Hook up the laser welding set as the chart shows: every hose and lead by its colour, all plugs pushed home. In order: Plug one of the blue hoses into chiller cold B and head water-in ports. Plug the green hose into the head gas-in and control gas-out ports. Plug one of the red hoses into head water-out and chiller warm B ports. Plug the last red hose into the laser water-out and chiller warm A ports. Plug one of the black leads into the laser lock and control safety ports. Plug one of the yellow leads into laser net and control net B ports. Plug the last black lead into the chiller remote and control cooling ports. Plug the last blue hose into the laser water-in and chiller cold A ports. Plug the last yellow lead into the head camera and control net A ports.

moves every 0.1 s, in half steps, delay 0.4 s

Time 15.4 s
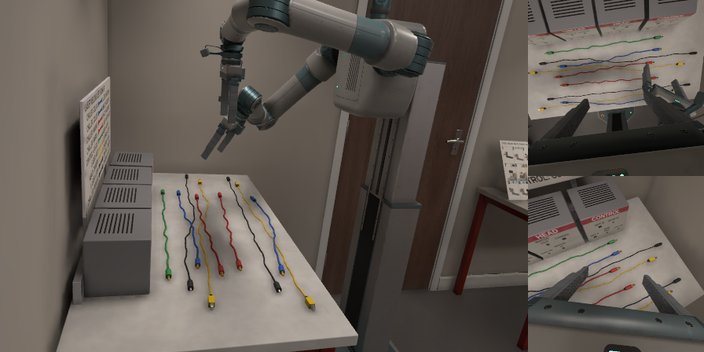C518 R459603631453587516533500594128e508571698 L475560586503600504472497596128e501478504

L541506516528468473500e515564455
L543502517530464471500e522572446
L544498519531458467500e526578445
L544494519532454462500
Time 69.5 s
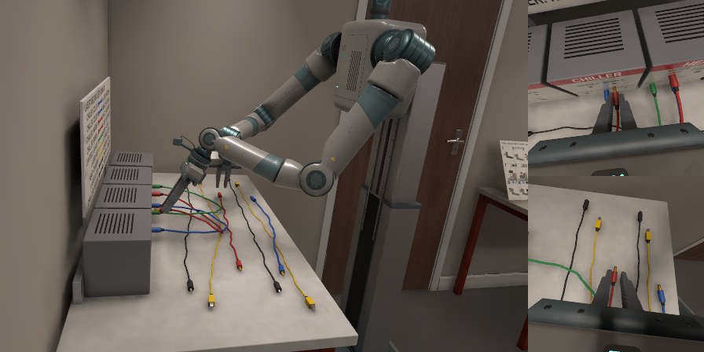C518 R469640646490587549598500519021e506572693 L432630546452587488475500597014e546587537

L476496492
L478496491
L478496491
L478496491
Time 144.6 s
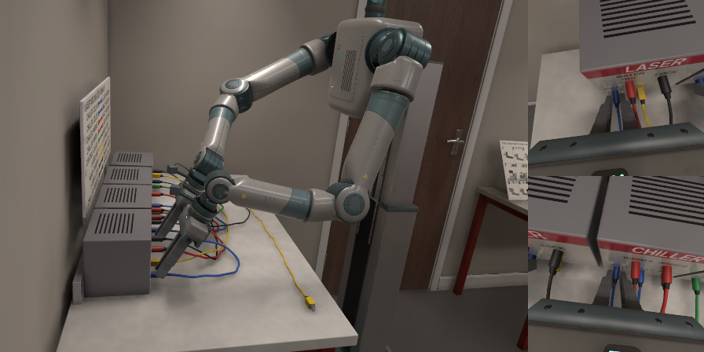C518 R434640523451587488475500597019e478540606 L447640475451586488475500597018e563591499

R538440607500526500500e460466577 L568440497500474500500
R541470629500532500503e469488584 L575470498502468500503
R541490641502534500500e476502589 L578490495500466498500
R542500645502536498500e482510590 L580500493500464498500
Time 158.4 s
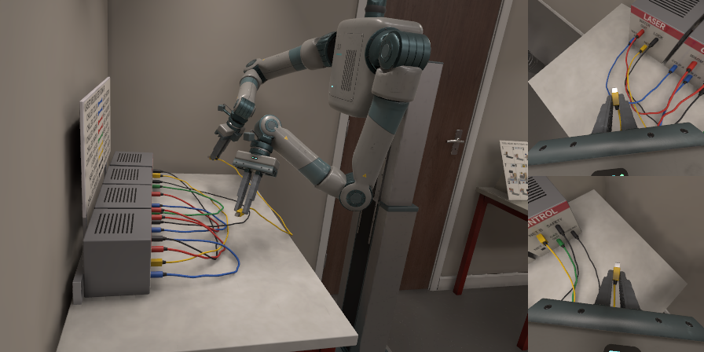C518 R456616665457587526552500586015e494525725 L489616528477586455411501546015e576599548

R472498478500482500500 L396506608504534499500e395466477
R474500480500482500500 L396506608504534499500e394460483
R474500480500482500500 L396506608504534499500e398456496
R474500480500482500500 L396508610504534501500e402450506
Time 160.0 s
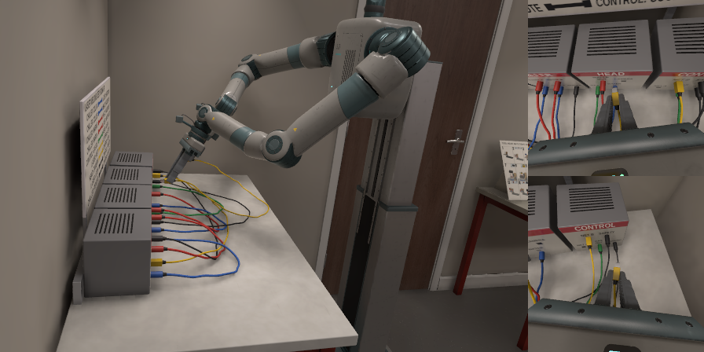C518 R431616649450587501502500600015e488520720 L424623594454587482465501594015e519570550

L500508498
hold
hold
hold
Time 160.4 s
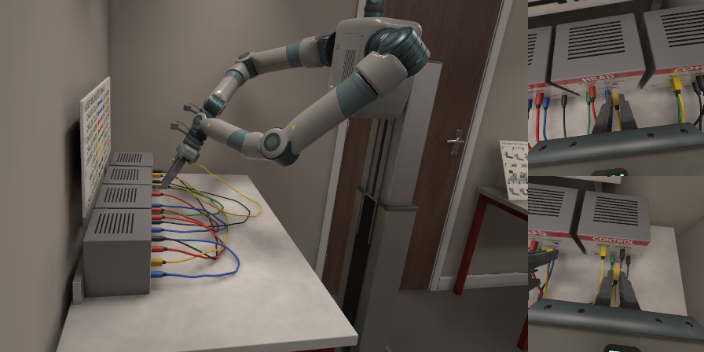C518 R421617642451587490480500598015e485519717 L421629595452587487474500597015e520571549

hold
hold
hold
hold
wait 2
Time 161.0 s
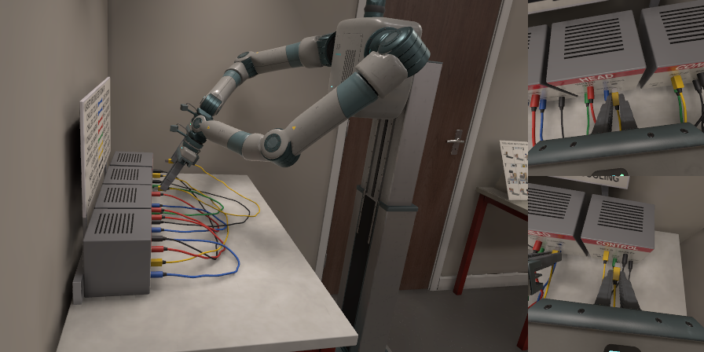C518 R420617641451586489477500597015e485519717 L421630595451586488475500597015e520571549

L504496499
hold
L504496499
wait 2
L495496497
L487498494
L481496493
L479498493
L481496493
L481496493
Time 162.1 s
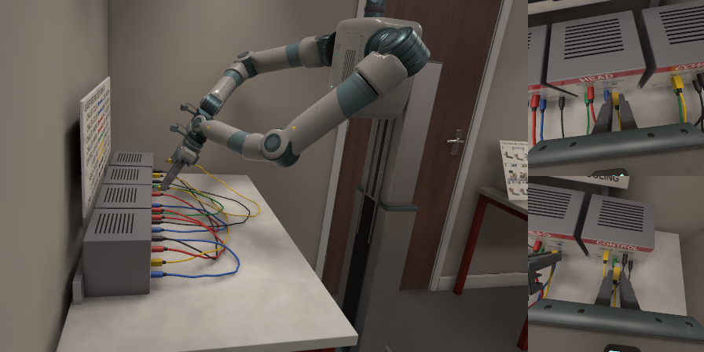C518 R420617641451586489477500597015e485519717 L420630594451586488475500597015e519570549

L480494491
L480494491
L480494491
L478494491
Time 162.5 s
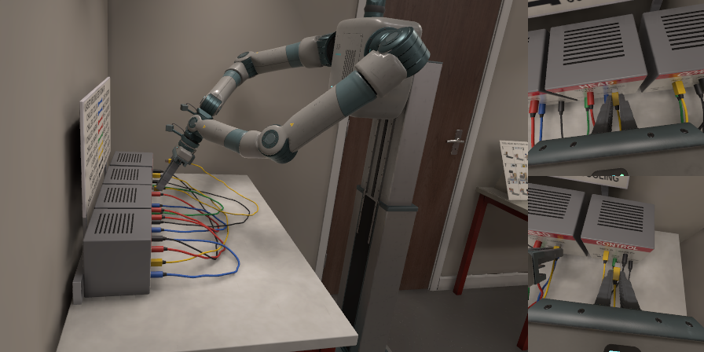C518 R420617641451586489477500597015e485519717 L417630594452587488476500597015e517568550

hold
hold
hold
hold
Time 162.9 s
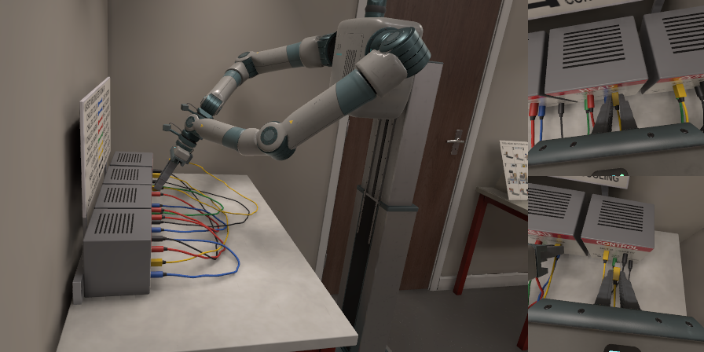C518 R420617641451586489477500597015e485519717 L415630594453587488475500597015e515566551

L497496496
L506496499
L508496499
hold
hold
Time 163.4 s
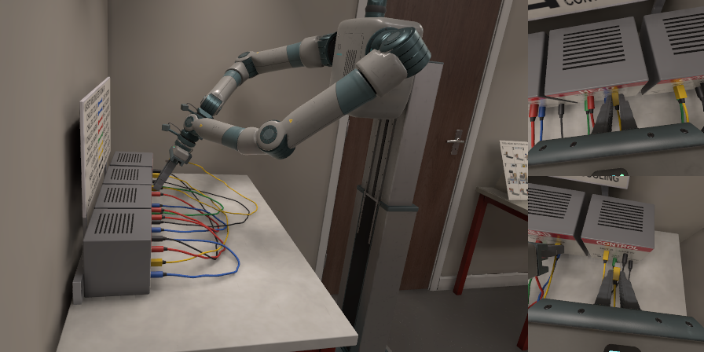C518 R420617641451586489477500597015e485519717 L415630594453587488475500597015e515566551

hold
hold
hold
L506496497500500500510
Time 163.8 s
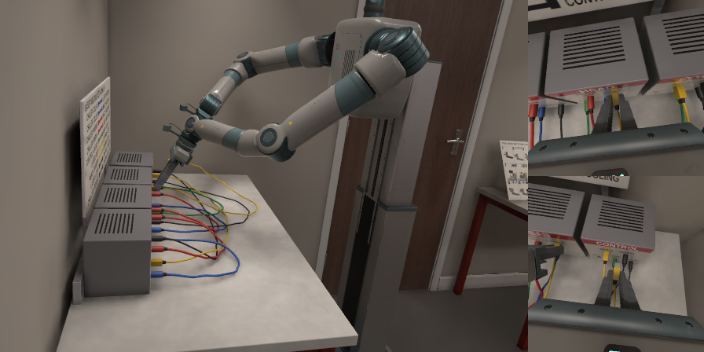C518 R420617641451587489477500597015e485519717 L415630594451587488476500597015e517567550

L506496497500500500506
L504496497
hold
hold
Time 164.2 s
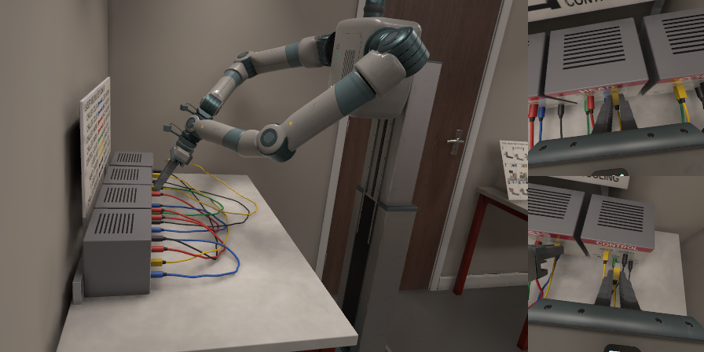C518 R420617641451587489477500597015e485519717 L415630594451586488476500597025e517567550

hold
hold
hold
hold
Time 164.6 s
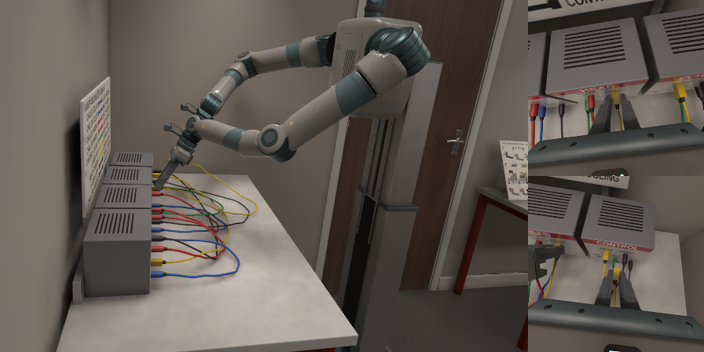C518 R420617641451586489477500597015e485519717 L415630593451586488476500597021e517567550

hold
R500494486 L522472500500496500500
R496492474e483496481 L540450498500494500500
R495490466 L562438472500490500500
R495490468 L575444435500486500500e532540436
R498490474 L579458402500484500500e539544417
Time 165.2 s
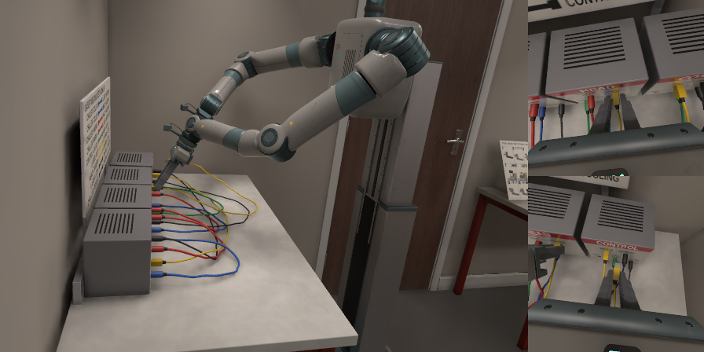C518 R420617641451586489477500597015e485519717 L415629593451586488476500597021e517568550

R499490480 L576470384500482500540e544544410
R497492484 L575478374500482498540e548540409
R498494486 L574482372500480498540e551536413
R497496484 L574482372498480498540e551532413
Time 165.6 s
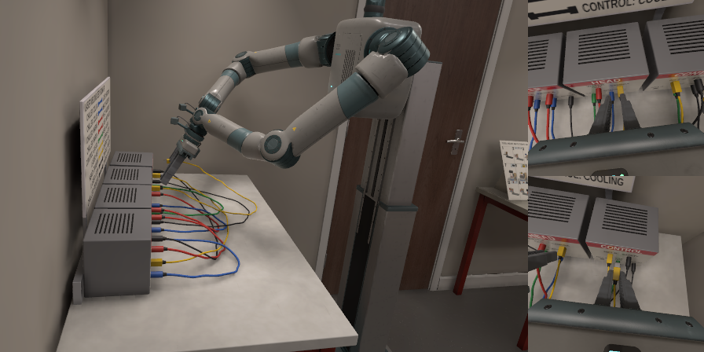C518 R419616637451587489477500597015e481518713 L424621588452586485470500595021e522574541

R499498480 L574484372498480498540
R498500474 L574482370498482500528
R495502468 L574482370500482500500
R492508463 L574482370500482500500
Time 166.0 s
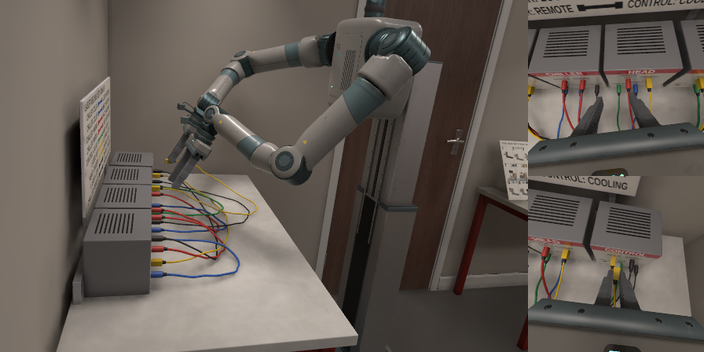C518 R418615634451587489477500597015e480518712 L436617569454587481461499592085e531581526

R491514459 L573482373498482498500e558510418
R494530461 L570484379498482498500e554504422
R495546468 L565486388498484498500e551502427
R499566480 L559486399500484500500e548500435
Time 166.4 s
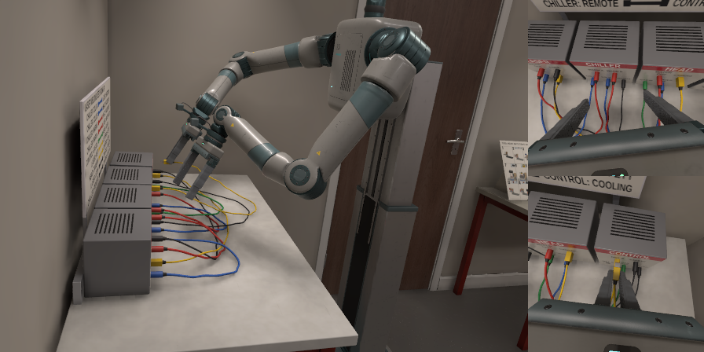C518 R417616630451587489477500597015e478520708 L448614549456587477452499588128e541585512

R500580490 L554486408500486500500
R501586496 L551488415500488500500
R502588498e503550469 L548488419500488498500
R504582499e503546469 L545490426498488498500
